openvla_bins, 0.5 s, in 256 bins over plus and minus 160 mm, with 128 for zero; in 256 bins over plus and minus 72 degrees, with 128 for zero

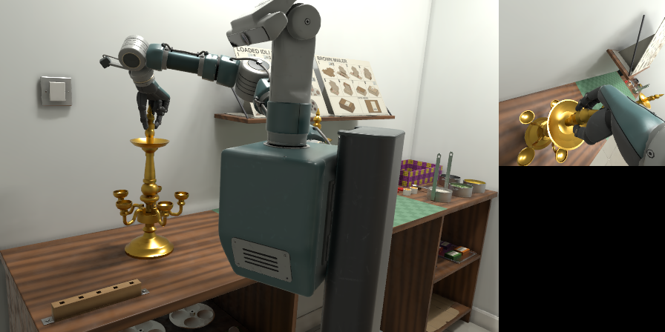R -295 -124 1191, -6 98 20, 28 -18 94, 26, tips 13 24 124, 24 65 126, 5 66 126, -10 43 56, -22 42 51. Base. Camera 534, 5 -98 -21

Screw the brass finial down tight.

129 127 128 132 56 113 98 130 126 128 127 134 128 129 134 128 128 126 134 128 126 133 128 128 128
